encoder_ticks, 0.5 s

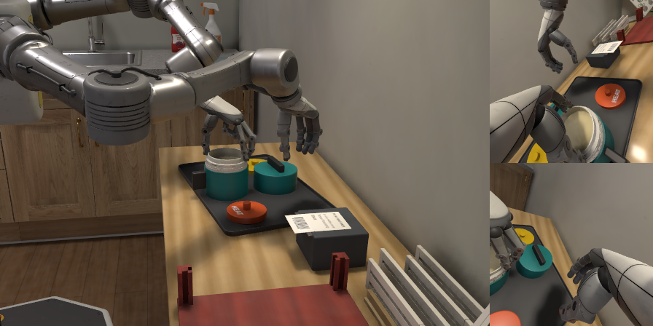R joints 33 79 -29 107 80 -58 6, 637 -448 157, 0 0 -100, 89 45 0, 50, tips 13 17 134, 25 86 136, 6 82 136, -11 82 131. L joints 108 3 -98 72 -105 46 -111, 532 -293 115, 0 0 -100, -81 59 0, 88, tips 10 -1 134, 26 -105 137, 7 -104 135, -11 -46 60. Torso joints 693. Camera 62 -1406 541, 40 85 -35, 91 -42 1
2418,2942,1722,3263,2959,1393,2114,50,13,17,134,25,86,136,6,82,136,-11,82,131,3281,2083,932,2867,856,2576,783,88,10,-1,134,26,-105,137,7,-104,135,-11,-46,60,693

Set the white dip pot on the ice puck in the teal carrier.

2419,2942,1722,3262,2959,1393,2113,34,14,27,134,25,75,135,6,75,135,-11,74,131,3278,2081,929,2865,852,2573,786,94,10,4,134,26,-106,137,7,-109,135,-11,-46,60,693
